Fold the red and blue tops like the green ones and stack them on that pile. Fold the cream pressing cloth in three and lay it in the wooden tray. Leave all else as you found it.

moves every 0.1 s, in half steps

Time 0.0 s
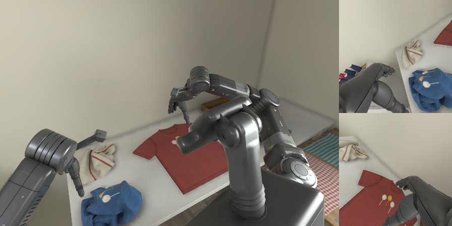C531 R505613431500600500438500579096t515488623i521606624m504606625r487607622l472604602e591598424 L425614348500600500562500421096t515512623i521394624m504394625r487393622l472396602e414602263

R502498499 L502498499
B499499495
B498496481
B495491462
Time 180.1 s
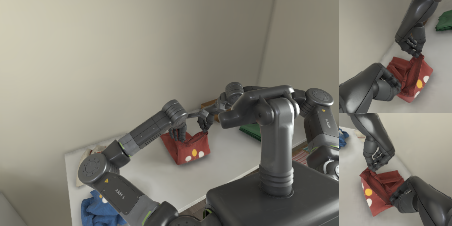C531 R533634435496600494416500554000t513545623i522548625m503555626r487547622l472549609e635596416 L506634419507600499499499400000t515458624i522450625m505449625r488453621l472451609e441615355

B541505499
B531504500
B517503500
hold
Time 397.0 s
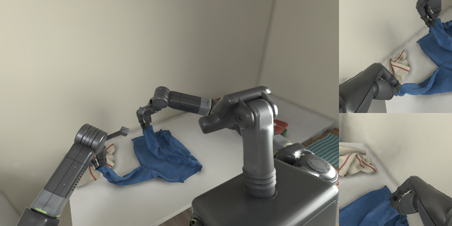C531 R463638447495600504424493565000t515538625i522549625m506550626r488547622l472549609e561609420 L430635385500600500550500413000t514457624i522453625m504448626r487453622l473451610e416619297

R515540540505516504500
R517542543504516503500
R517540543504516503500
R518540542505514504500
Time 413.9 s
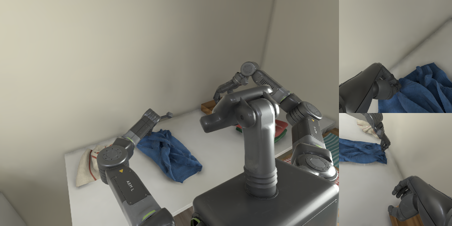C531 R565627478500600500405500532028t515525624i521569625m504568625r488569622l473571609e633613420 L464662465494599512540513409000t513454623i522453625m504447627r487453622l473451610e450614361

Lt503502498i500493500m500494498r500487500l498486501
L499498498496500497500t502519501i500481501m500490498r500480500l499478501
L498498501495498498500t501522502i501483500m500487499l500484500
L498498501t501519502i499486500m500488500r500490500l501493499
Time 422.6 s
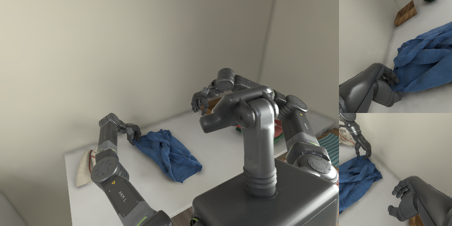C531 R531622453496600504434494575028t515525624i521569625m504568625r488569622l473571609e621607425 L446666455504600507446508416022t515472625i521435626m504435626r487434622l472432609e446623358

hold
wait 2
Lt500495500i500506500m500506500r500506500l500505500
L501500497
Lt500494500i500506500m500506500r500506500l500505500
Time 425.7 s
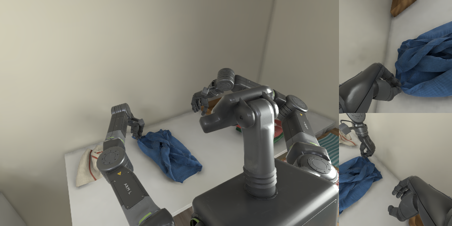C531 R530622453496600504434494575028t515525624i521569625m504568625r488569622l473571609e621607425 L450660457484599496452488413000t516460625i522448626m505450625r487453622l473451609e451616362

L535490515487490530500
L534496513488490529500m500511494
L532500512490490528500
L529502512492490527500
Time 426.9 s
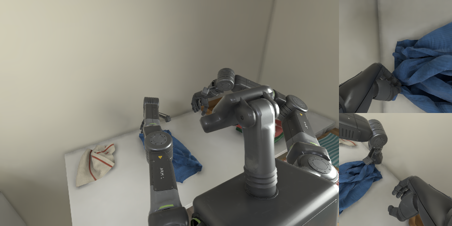C531 R530622453496600504434494575028t515525624i521569625m504568625r488569622l473571609e620607425 L460662463453586480472464411000t516460625i522448626m504450625r487453622l473451609e486612376

hold
hold
L503498496504496498500e465502494
L504498498509492495500e433500486
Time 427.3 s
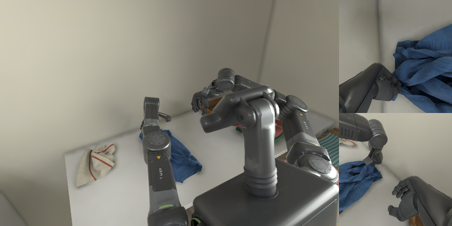C531 R531622453496600504434494575028t515525624i521569625m504568625r488569622l473571609e621607425 L461662464453586480473465410000t516460625i522448626m504450625r487453622l473451609e484612376

L504498498514488492500
L506496499516486491500
L510496501516486491500
L510496501512490493500
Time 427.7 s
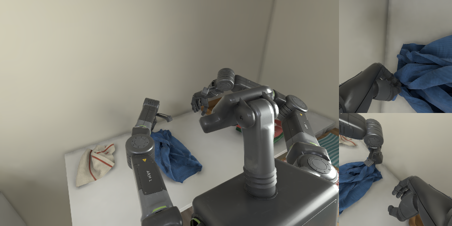C531 R531622453496600504434494575028t515525624i521569625m504568625r488569622l473571609e621607425 L462662465459590485480475405000t516460625i522448626m504451625r487453622l473451609e471611372

L504496500509494495500
L501498497
hold
hold
hold
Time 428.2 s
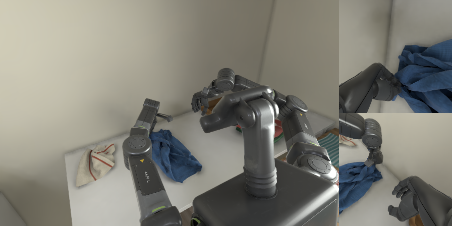C531 R531622453496600504434494575028t515525624i521569625m504568625r488569622l473571609e621607425 L462662465461591487481478404000t516460625i522448626m504451625r487453622l473451609e468611371

hold
hold
L498498496
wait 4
L501496497t503468484i497520491m501508496r500498500l499498500
L502496499502498499500t501486493i498506496m500498498r500490501l498492501
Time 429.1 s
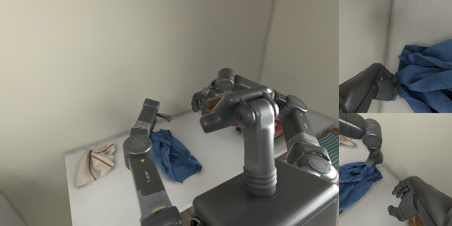C531 R531622453496600504434494575028t515525624i521569625m504568625r488569622l473571609e621607425 L462662465461591487481478404000t516460625i522448626m504450625r487452622l472450609e469612371

L503494501504498498500t499506499i499491500m500489500r500487500l499485501
L505494502505498497500t499513500i499489500m500489500r500487500l500483500
L505494502505498497500t500515501i500486499m500485501r501492499l501489499
L504494500505498497500t500510501i500492499m500492500r500493500l501495499
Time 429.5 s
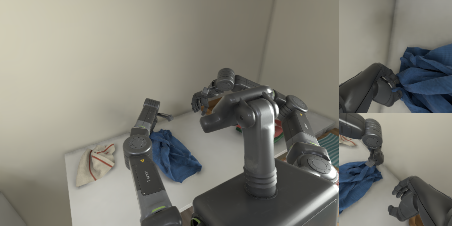C531 R531622453496600504434494575028t515525624i521569625m504568625r488569622l473571609e621607425 L463661467463592489482481404020t515471624i521435625m504436625r488438622l472433609e469612371

L503496501t500503500i500497499m500496500
L503496501504498498500r500497500
Lt500499500
hold
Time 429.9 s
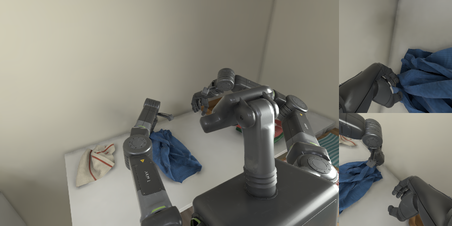C531 R531622453496600504434494575028t515525624i521569625m504568625r488569622l473571609e621607425 L464661467464593490483483403022t515472624i521434625m504434625r488434622l472432609e469612371

Lt500499500i500499500r500501500l500501500
Lt500494499i500501500m500501500r500504500l500504500
Lt501489497i500504499m500502499
R500498496 L504486495504498498500t501489497i500505499m500503499
R501498493502500499500 L511466494508496493500t501494498r500502500l500502500
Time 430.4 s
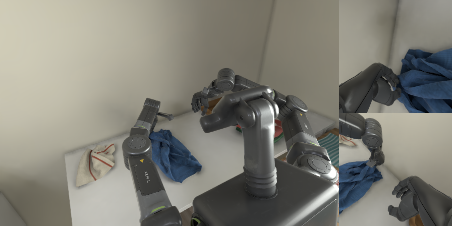C531 R531622453496600504434494575028t515525624i521569625m504568625r488569622l473571609e621607425 L465660467464593491483484403009t516462622i521438624m504436624r488438622l472436609e468611371

R502498492 L514450492510494490500t499509502i500497501m500499501r500496500l500496500
R502498492501502497500 L515444490511492487500m500498501
R502498492 L509452488510492490500
L506472490
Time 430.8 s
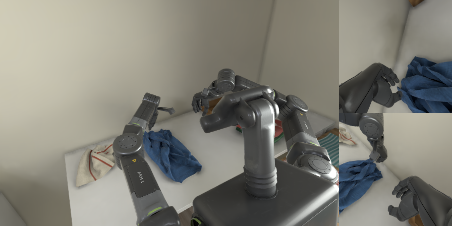C531 R531622452497600504435495575028t515525624i521569625m504568625r488569622l473571609e621607424 L467650466471596496487492401021t515471624i521435625m504435625r488434622l472432609e462607368

hold
hold
L497496490503494496500t500502500i500499500m500498500r500499500l500498500
L494496485504490491500t500507500i500493500m500493500r500493500l500493500
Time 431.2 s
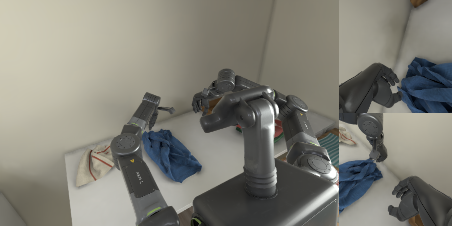C531 R531622452497600504435495575028t515525624i521569625m504568625r488569622l473571609e621607424 L467650466473596496490493401023t515472624i521434625m504434625r488433622l472431609e461607367

L490494478505484488500t500511500i500489500m500489500r500489500l500489500
L492496477507484487500
L492496473507480487500t500506500
L492496468508478485500m500498500
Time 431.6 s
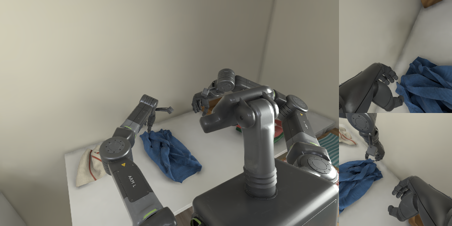C531 R531622452497600504434495575028t515525624i521569625m504568625r488569622l473571609e621607424 L466650462480598498499498400043t515482624i521424625m504424625r488423622l472421609e454607363

L491496462508476482500
L490496456509474479500
L491498450509474479500
L492500447507472480500
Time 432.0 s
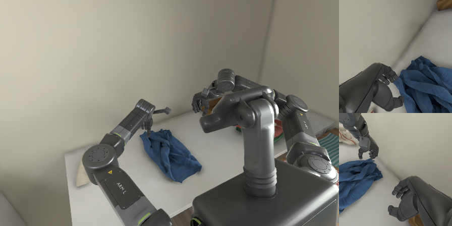C531 R531622452497600504434495575028t515525624i521569625m504568625r488569622l473571609e621607424 L465650453495600502518503402044t515483624i521423625m504423625r488423622l472421609e444607355

L495504444504470486500e462498464
L497510440500468491500e472494470
L499520439497468495500
L501528443496470497500
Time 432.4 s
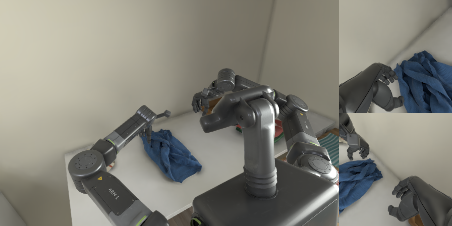C531 R531622452497600504434495575028t515525624i521569625m504568625r488569622l473571609e621607424 L465652442500600502539502408044t515483624i521423625m504423625r488423622l472421609e437607348

L502536458495476498500
L504538473496482500500
L504542486497490499500
L506546490
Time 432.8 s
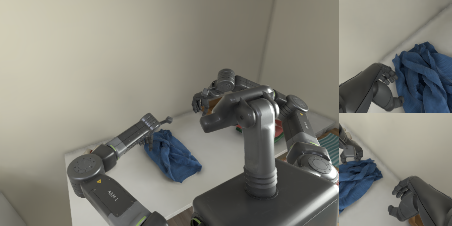C531 R531622452497600504434495575028t515525624i521569625m504568625r488569622l473571609e621607424 L465661437500600500549500413044t515483624i521423625m504423625r488423622l472421609e435610347

L503532494
hold
L499500498
hold
hold
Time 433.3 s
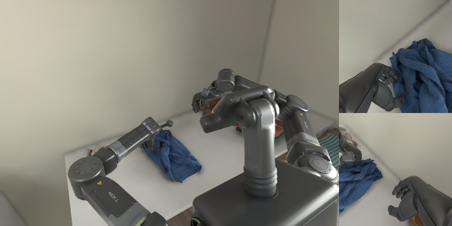C531 R531622452497600504434495575028t515525624i521569625m504568625r488569622l473571609e621607424 L466664437500600500549500413044t515483624i521423625m504423625r488423622l472421609e435612347

hold
hold
L500496500
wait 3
L504498500
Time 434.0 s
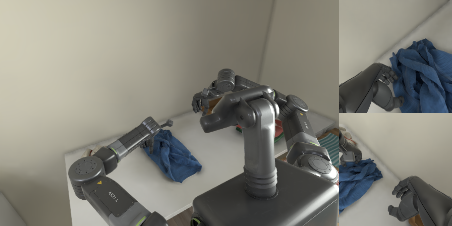C531 R531622452497600504434495575028t515525624i521569625m504568625r488569622l473571609e621607424 L466664437500600500549500413044t515483624i521423625m504423625r488423622l472421609e435612347

L507498501
L511498503501498502500e507494510
L512496505
L515496506
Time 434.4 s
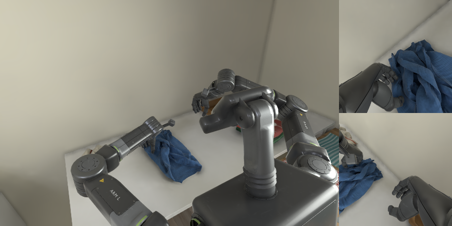C531 R531622452497600504434495575028t515525624i521569625m504568625r488569622l473571609e621607425 L468664438500600500549500413044t515483624i521423625m504423625r488423622l472421609e437611349

L515494506
L515494506
L515494506
L513494507
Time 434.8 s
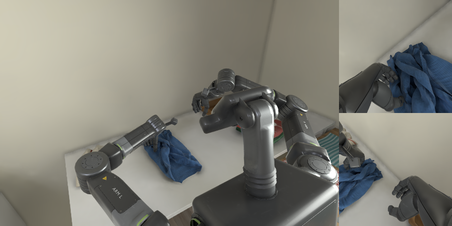C531 R531622452497600504434495575028t515525624i521569625m504568625r488569622l473571609e621607425 L470663440500600500549500413044t515483624i521423625m504423625r488423622l472421609e439611351

L512494505
L511494503
L510494501
hold
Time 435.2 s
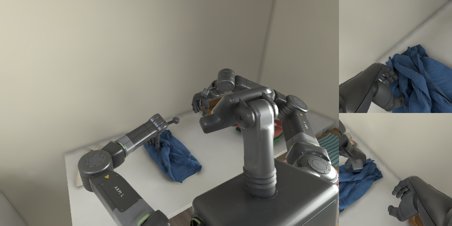C531 R531622452497600504434495575028t515525624i521569625m504568625r488569622l473571609e621607425 L473662441500600500549500413044t515483624i521423625m504423625r488423622l472421609e440611353

hold
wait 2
R500498496 L501476497
R501498493 L501456497
R501498490 L504438495
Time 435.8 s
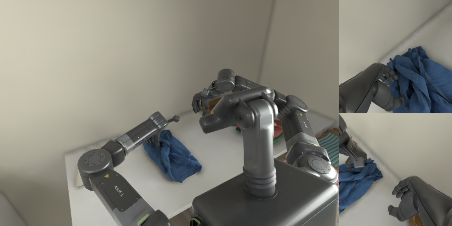C531 R531622452497600504434495575028t515525624i521569625m504568625r488569622l473571609e621607425 L473660441500600500549500413044t515483624i521423625m504423625r488423622l472421609e440609353

R501498488 L504438491499502498500e502468495
R501498488499498503500 L502434478500506500500e490466482
R501498486 L496432463503510501500e479466470
R502502483500498500500 L491430441503512501500
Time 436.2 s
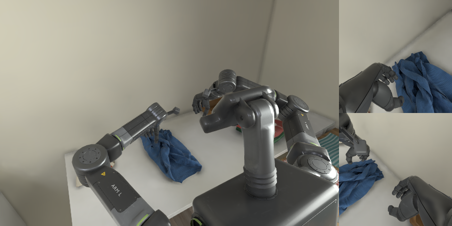C531 R532622450496600504434494575028t515525624i521569625m504568625r488569622l473571609e622607424 L473647438500600501546501411044t515483624i521423625m504423625r488423622l472421609e439603350

R501502481 L484428424503514501500
R499502478 L481432410503514501500
R501502477500498500500 L483440405503514501500
R504502473 L486448412503514501500
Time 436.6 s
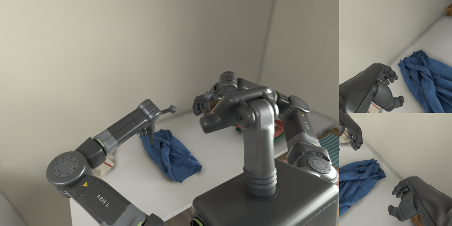C531 R532623446497600504433495574028t515525624i521569625m504568625r488569622l473571609e623608424 L470634422499600503538504408044t515483624i521423625m504423625r488423622l472421609e430598336

R505502472500498500500 L490456419501514502500e468486433
R506502469500498500500 L494464426500512500500e474490439
R506502469500498500500 L495470432500510500500e478490443
R505502472500498500500 L497476440500510500500
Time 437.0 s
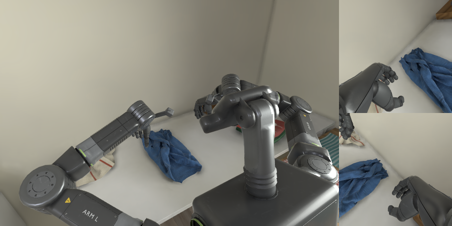C531 R533624441496600504432494573028t515525624i521569625m504568625r488569622l473571609e624608423 L468627408499600505530505405044t515483624i521423625m504423625r488423622l472421609e424596324

R505504475 L497482449500508500500
R503500485 L498488467
L500494484500502500500
R501498497
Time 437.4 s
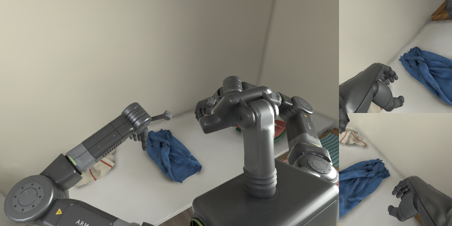C531 R533625437496600504432494573028t515525624i521569625m504568625r488569622l473571609e625608423 L468624401499600505527505404044t515483624i521423625m504423625r488423622l472421609e422596318

hold
L500498500
R498502488500498500500t500502500i500499500m500499500r500499500l500499500 L510502497500502500500t500495500i500504500m500505500r500505500l501505500
R495510471500494500500t500507498i500497499m500498499 L527512492500508500500
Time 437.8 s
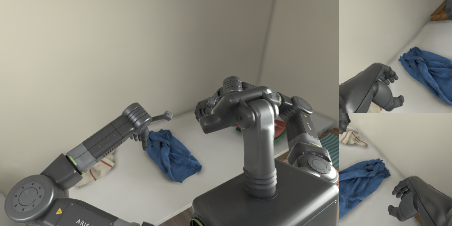C531 R533625436496600504431495572027t515526624i521568625m504568625r488568622l472570609e625608423 L469625400499600505526505403040t515481624i521425625m504426625r488425622l472424609e422596318

R492520452499490498500t500502500i500499500m500499500 L546522484500512500500t500495500i500504500m500505500r500505500l500505500
R489528442499488498500t500499500 L554528482500514500500t500496500i500504500m500505500r500505500l500505500
R486536437499484498500 L560536481497516499500t500497500i500504500m500505500r500504500
R486546432498482501500 L565546481497520499500t500497500i500504500r500503500l500503500
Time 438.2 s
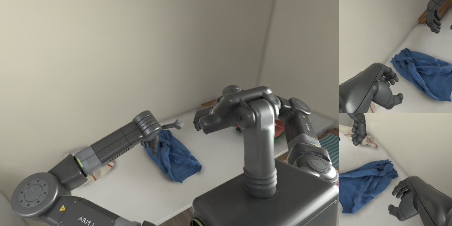C531 R531631425497600503425496566026t515527624i521568625m504567625r488568622l472570609e624610424 L480631397499600504516504401030t515476624i521430625m504432625r488431622l473429609e423597321

R485554431497482499500e493518504 L565556481497522499500i500501500m500501500
R484562433497482499500e491522505 L563562482500524500500t501487497i500506499m500503499
R485566438499482498500e487526505 L558568485499522498500t500499500i500501500m500501500
R488568448500484500500e488534504 L551570488499520498500t501490498i500506499m500503499
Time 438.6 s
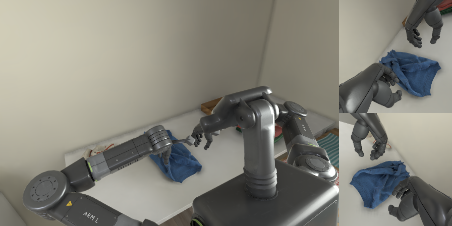C531 R528642414497600502418497558026t515527624i521568625m504567625r488568622l472570609e622614425 L490642395500600504502504400019t515469623i521434625m504434625r488432622l472430609e424602326

R488566457500488500500e488536504 L541568491500516500500t500505502i500498501m500498501
R490566465498492501500e492536502 L531566494500512500500t500504501
R492560473498494501500 L525558496500510500500
R495554478500496500500 L519554497500508500500
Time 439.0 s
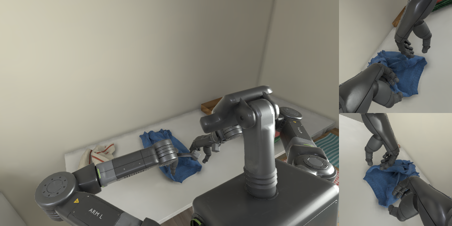C531 R526657407497600501414497552026t515527624i521568625m504567625r488568622l472570609e620621425 L497657394500600503492503400025t515473624i521433626m504432626r488432622l472430609e425609330

R497538486500496500500 L512540498500506500500
R498520492
hold
L501498497
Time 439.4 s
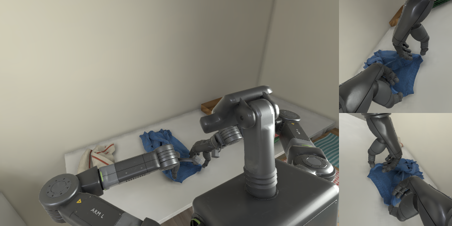C531 R525661406497600501414497551026t515527624i521568625m504567625r488568622l472570609e620624425 L498661394501600503490503401026t515474624i521433626m504432626r488432622l472430609e425612331

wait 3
R500498500
hold
hold
R502498499
hold
hold
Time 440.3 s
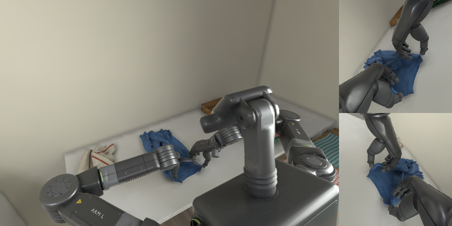C531 R525661406497600501414497551026t515527624i521568625m504567625r488568622l472570609e620624425 L498661394501600503490503401026t515474624i521433626m504432626r488432622l472430609e425612331

R499506498 L499506498
R499514498 L499514498
R499520498502502499500 L498520496e499508498
R500518500 L498518496
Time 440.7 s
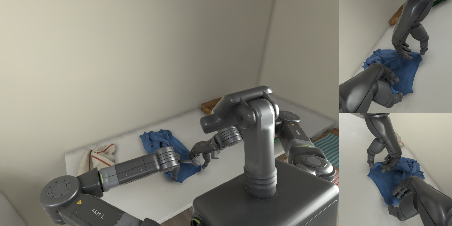C531 R525663406497600501414497551026t515527624i521568625m504567625r488568622l472570609e620626425 L498663393501600503490503401026t515474624i521433626m504432626r488432622l472430609e425614331

R499510498 L498512496
R499504498
hold
hold
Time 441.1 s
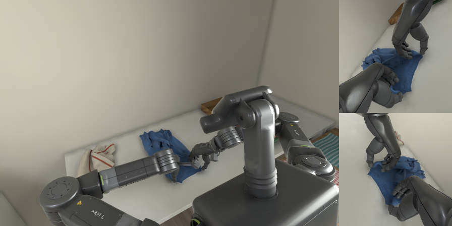C531 R525665406497600502414497551026t515527624i521568625m504567625r488568622l472570609e620627425 L498665393501600503490503401026t515474624i521433626m504432626r488432622l472430609e424614331

hold
L502498499
R502500499 L502500499
R502502499 L502502499
R500504500
R499504498 L499502498
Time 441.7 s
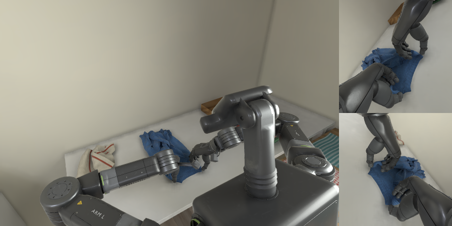C531 R525666406497600502414497551026t515527624i521568625m504567625r488568622l472570609e620627425 L498666393501600503490503401026t515474624i521433626m504432626r488432622l472430609e425615331

R499504498 L499504498
R501504497
L502500499
Rm500501500
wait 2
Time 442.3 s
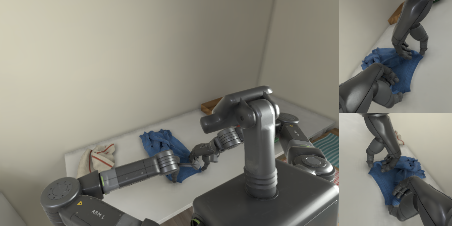C531 R525666406497600502414496551026t515527624i521567625m504567625r488568622l472570609e620628425 L498666393501600503490503401026t515474624i521433626m504433625r488432622l472430609e424615331

Rm500501501
Lm500500499
R502502499 L502502499
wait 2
Lm500500501
R501504497m500501501
Rm500501502
hold
Rm500502502 Li501500499
hold
Rt500499500m500501501r500499500 Li501500500m500501500r500501500l500501500
Rt500504500i500495500m500496500r500495500l500495500 Lt500496500i500502501m500505500r500505500l500505500
